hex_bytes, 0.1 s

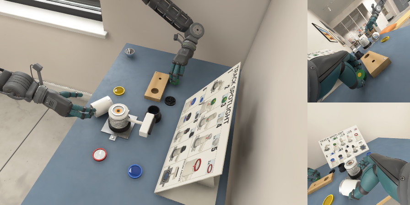R -221 694 579, 67 57 48, 59 -1 -81, 84, tips 15 -3 124, 24 96 125, 6 96 125, -10 40 66. L 129 760 792, -11 91 -41, 43 41 80, 34, tips 15 -24 124, 24 -72 125, 6 -73 125, -10 -40 63. Base. Camera 788, 3 76 65, 100 -4 0

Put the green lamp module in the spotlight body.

8008008008008008002058008008008008008008008008008008008007F27CC7897E67FB804CED8008008007FE80C80180080D8018008007F4800800800
